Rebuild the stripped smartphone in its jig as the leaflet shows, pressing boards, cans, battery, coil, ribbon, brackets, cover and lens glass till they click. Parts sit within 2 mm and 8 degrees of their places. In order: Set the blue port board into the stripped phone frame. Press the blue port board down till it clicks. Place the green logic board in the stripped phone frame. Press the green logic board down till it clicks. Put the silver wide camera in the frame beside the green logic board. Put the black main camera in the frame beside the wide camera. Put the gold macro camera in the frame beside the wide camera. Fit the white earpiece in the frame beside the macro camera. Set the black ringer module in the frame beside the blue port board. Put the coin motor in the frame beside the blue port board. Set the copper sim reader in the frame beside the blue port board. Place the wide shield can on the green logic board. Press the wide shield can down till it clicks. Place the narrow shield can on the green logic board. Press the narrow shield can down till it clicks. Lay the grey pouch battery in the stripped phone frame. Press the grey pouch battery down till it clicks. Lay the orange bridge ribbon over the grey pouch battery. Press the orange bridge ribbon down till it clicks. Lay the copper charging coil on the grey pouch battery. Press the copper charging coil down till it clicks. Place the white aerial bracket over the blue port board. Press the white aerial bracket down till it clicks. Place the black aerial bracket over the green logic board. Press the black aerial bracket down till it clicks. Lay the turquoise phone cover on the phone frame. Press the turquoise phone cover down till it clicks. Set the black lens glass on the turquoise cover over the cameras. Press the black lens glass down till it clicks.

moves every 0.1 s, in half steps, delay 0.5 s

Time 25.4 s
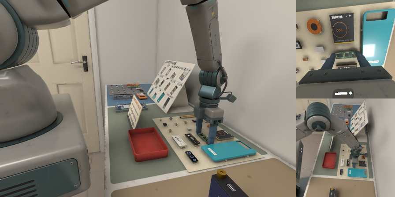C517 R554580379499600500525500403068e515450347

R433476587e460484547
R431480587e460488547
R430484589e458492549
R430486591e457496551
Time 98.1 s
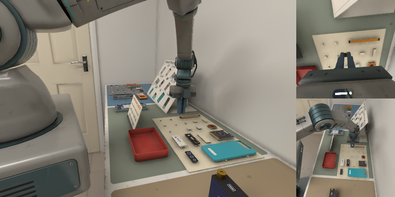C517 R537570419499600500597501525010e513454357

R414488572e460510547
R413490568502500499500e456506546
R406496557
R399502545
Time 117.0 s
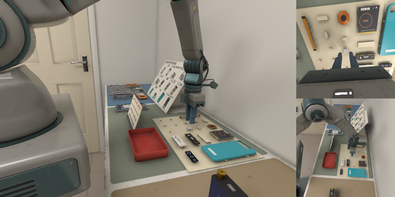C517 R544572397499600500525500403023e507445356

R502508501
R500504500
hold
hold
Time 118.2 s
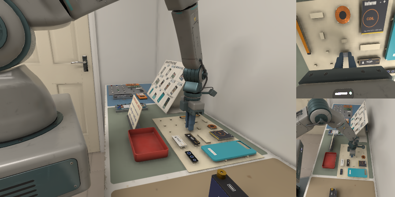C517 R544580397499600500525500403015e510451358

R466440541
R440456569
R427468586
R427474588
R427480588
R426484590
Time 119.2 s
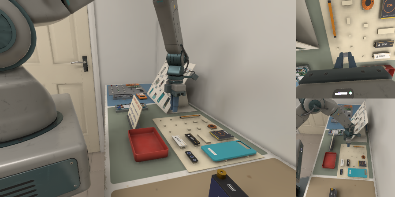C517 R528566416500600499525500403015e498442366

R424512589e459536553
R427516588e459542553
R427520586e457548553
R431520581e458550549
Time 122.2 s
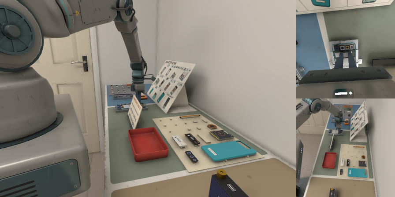C517 R487578465500600500525500403015e473465398

R501494498
R502492501
R500492500
hold
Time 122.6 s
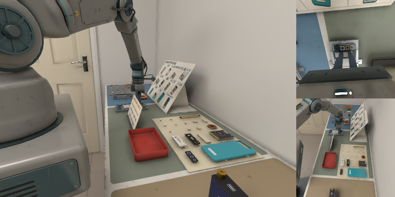C517 R487578465500600500526500403018e473465398

hold
hold
R502500501500500500482
hold
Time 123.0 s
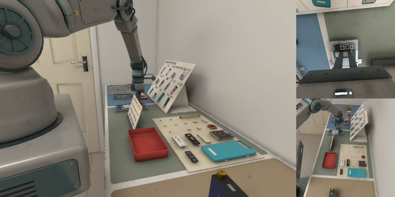C517 R487577465500600500526500403018e473464397

R500502500500502500500
hold
R500504500
R501508498
R501514498
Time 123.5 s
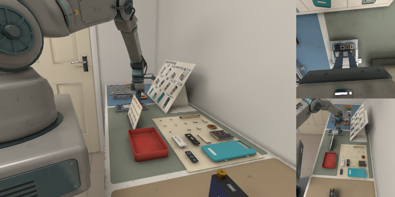C517 R487577465500600500526500403012e473464397

R500516500
R500522500
R500528500
R501530498
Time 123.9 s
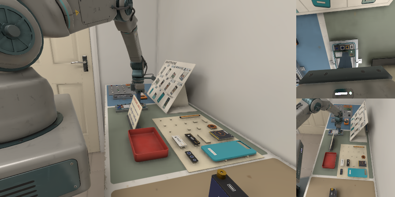C517 R487577465500600500525500403000e473464398

hold
hold
R502498499
R508472494498498499500
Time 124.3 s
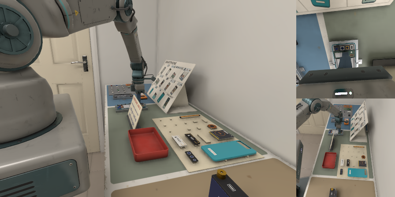C517 R487578465500600500525500403000e473465398

R528454474500486500500
R551450450500472500540
R570464434500462500540
R578476428500458500540
R581478422500458500540
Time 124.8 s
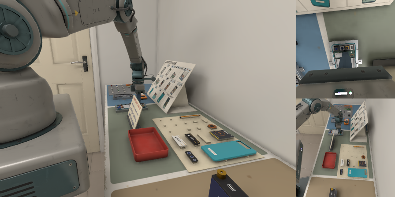C517 R487578465500600500525500403000e473465398

R581478422500458500500
R581482422498458499500
R581486424498458499500e558482437
R581488422498456499500
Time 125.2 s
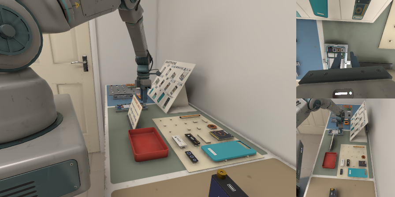C517 R497570456500600500542500409040e479455390

R584490421500456500500
R584494421500458500500
R583496423500458500500
R581502422498458499500
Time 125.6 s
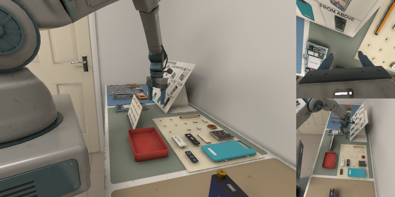C517 R516565438500600500570500429080e494448374

R581506422498458499500
R581508422500456500500
R584508421500456500500
R584510421500458500500
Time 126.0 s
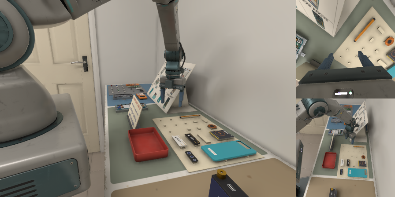C517 R533563422500600500589500454080e505446360

R581512422500458500500
R579512424500458500500e538534436
R575512429498462499500e535538441
R553520450498472499500e524534463
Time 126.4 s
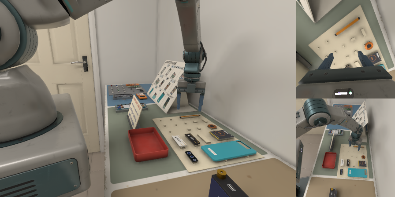C517 R550564405499600500599501484080e515449347

R528526474500484500500
R508524492
R503516497
R500510500
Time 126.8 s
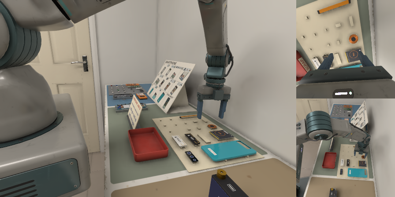C517 R565566391499600500599501511080e521454337

R500504500
hold
hold
hold
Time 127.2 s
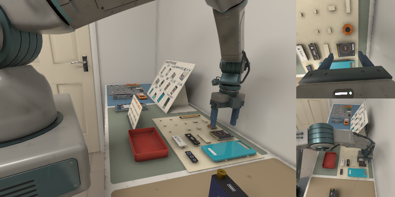C517 R572571384499600500597501525080e525461332

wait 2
R499520502
R499536504
R497538503
R499524502
R500514500
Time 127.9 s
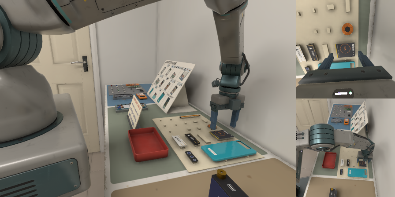C517 R572572384499600500597501525080e525461332

R500508500
hold
hold
R500500500500500500488
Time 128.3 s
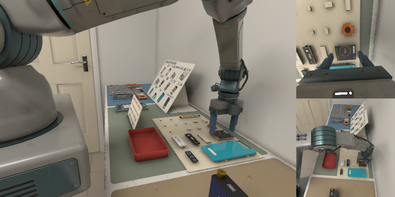C517 R572578384499600500597501525080e526465333

hold
hold
hold
hold
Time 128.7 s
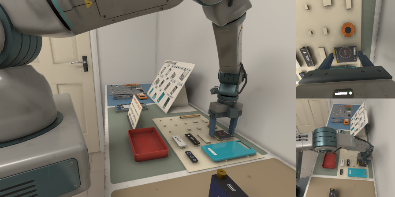C517 R572580384499600500597501525080e526466334

hold
R497472503
R491446512
R470438535
R445448560
R432458575
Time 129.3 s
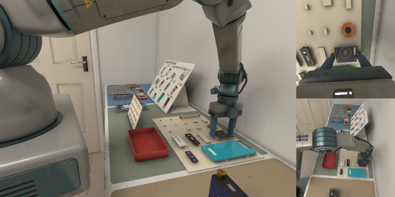C517 R572580384499600500597501525071e526466334

R429462578
R429466578
R431466579
R429466580
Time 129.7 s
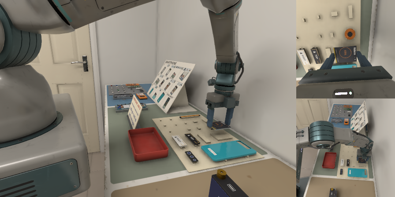C517 R568570389499600500597501525071e524460335

R429466580e470484542
R429466578502498501500
R431466579
R429464578
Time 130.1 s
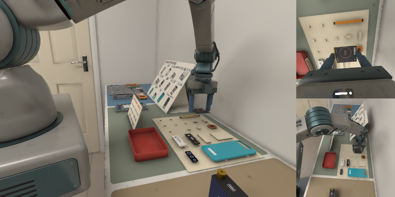C517 R553562406499600499597501525071e517452344

R427466578
R427470578501500498500
R426474575
R419482571
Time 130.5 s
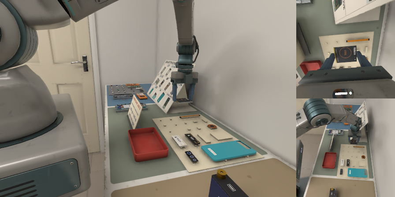C517 R537554424499600500597501525071e509448356

R412492565
R408508558
R405518551e467516545
R404530542
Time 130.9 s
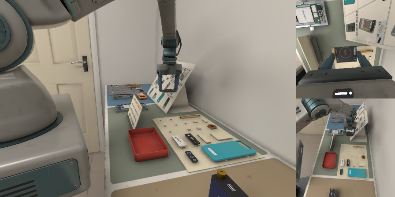C517 R521548441500600500597500525071e501446367

R404538534
R403544530499500502500
R407550529
R423566523
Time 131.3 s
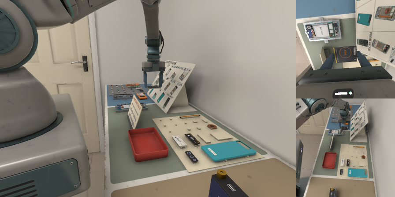C517 R502549453500600500597500525071e492448377

R444576516
R469570508
R489552503
R498534499
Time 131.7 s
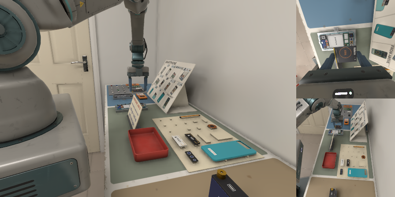C517 R482558460500600499597501525071e484453386

R500518500
R500508500
hold
hold
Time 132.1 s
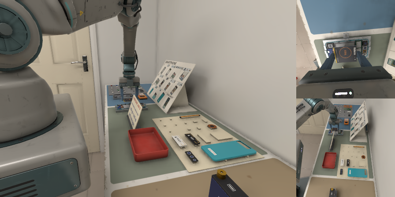C517 R474572463500600499597501525071e481461392

hold
hold
hold
hold
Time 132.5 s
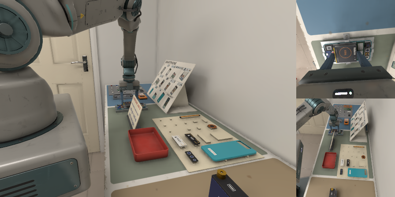C517 R474575463500600499597501525071e481463393

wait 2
R500504500
R500510500
R500514500
R500512500
R500510500
R500506500
hold
R500500500
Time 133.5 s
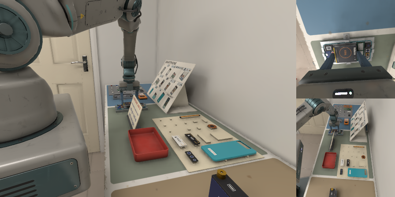C517 R474576463500600499597501525071e481464394

R500502500
hold
hold
R500502500500500500510
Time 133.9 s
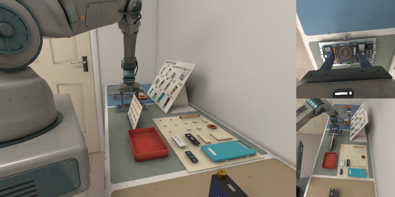C517 R474578463500600499597501525071e481465394

R500502500500500500504
R500498500
R500496500
R500492500
R501490498
hold
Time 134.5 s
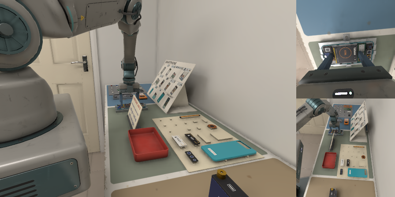C517 R474578463500600499597501525079e481465394

hold
R500500500
hold
hold
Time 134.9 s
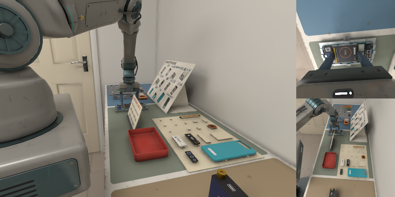C517 R474577463500600499597501525075e480465394

R500500500500500500460
R500500500500500500460
R500500500500500500460
R500500500500500500461
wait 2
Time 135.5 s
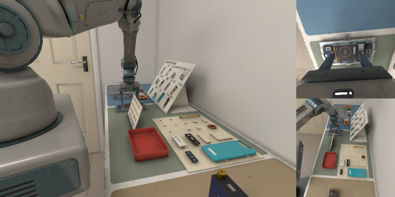C517 R474577463500600499597501525075e481464394

hold
hold
R501504498
R501510498
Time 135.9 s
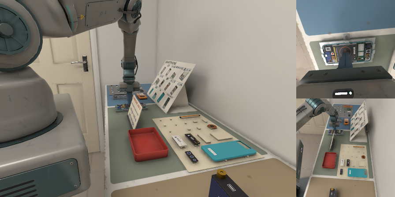C517 R474577463500600499597501525000e480464394

R500514500
R500516500
R500524500
R500528500
R499528502
hold
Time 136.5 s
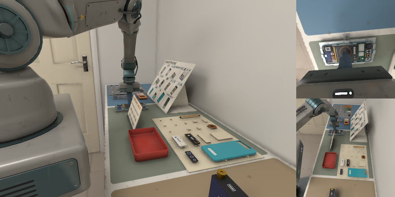C517 R474578463500600499597501525000e481465394

hold
R500500500
R504470499
R517430492
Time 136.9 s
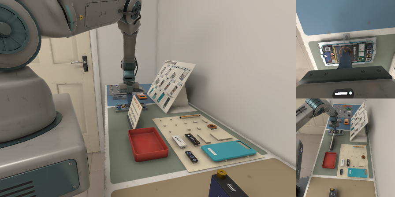C517 R474578462500600500597500525000e480465394

R530404481502496501500e524440459
R547418473500482500500
R558444468500464500516
R569460461500450500500
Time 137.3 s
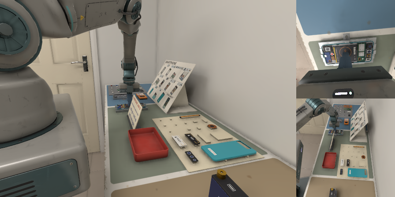C517 R475576463500600499597501525000e480463393

R578466455500442500500
R588468451500440500500
R590468450500442500500
R593468446501444498500
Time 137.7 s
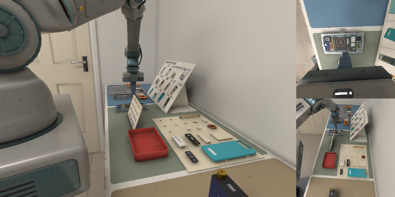C517 R482561459500600499594501534000e484454387

R593468446501444498500
R590470452499440498500
R587474455498436499500
R590484460500440500500e547520450
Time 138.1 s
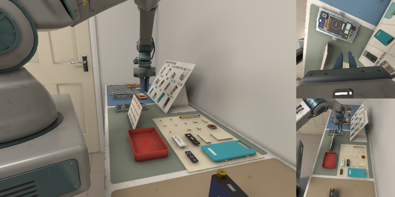C517 R501553448499600500569501572016e498449372

R599492465500448500500e547532457
R605504472500452500500
R605516481500452500500
R597540487500452500500
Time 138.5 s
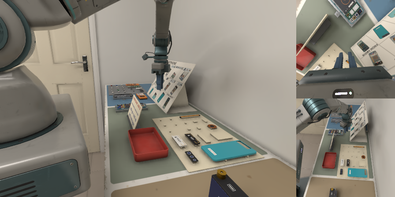C517 R517547439500600500538500593016e505448362

R582562489500456500500
R553584494500472500500
R526594497
R508582500
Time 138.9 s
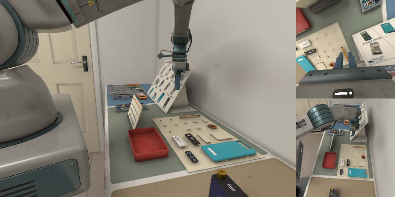C517 R538546432499600500500500600016e514454354

R502558501
R500534500
R498520499
hold
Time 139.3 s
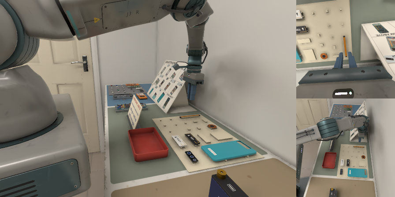C517 R553563430498600500475500597016e521472355

R500502500
hold
hold
hold
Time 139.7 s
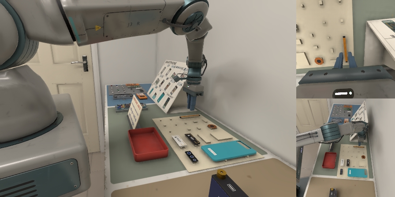C517 R553572430499600500475500597016e521477356

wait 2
R494520498498512499503
R490538497498522499500
R492538498
R498524499500506500500
R498514499
R498510499
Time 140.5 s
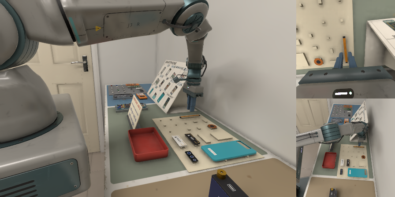C517 R553572430499600500476500597017e521477357

hold
hold
R500500500500500500497
hold
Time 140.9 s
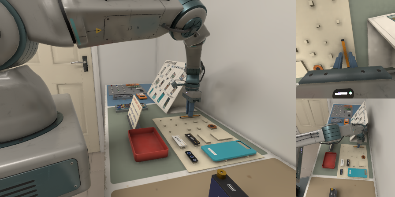C517 R552579429499600499485500599019e521480358

R500500500500500500497
hold
R500498500500500500497
hold
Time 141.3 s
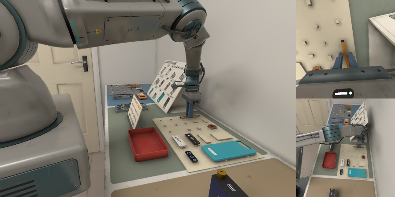C517 R552580429499600499485500599019e521481358

R500500500500500500497
hold
hold
R500500500500500500510
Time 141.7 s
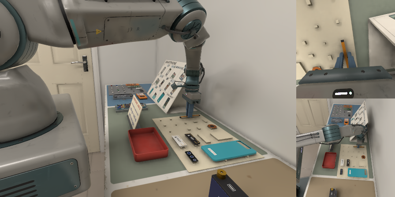C517 R552580429499600499485500599010e521481358

hold
hold
hold
hold
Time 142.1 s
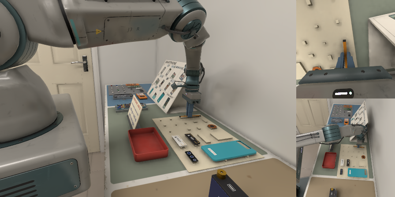C517 R552580429499600499485500599008e521481358

hold
R500496500e502500494
R500480500e502492492
R500466500e500480494
R500464500e500478494
R500474500
R502484499
